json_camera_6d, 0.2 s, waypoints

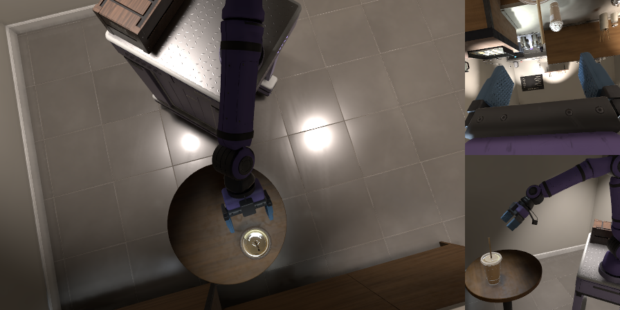R 45 164 714, 23 81 54, 95 -30 5, 94. Camera 1060, 0 -15 -99
{"arm": {"position": [0.045, 0.164, 0.714], "rotation": [-0.202, -0.501, 0.842, 0.953, -0.300, 0.050], "gripper": 0.094}}

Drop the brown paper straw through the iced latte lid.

{"done": true}
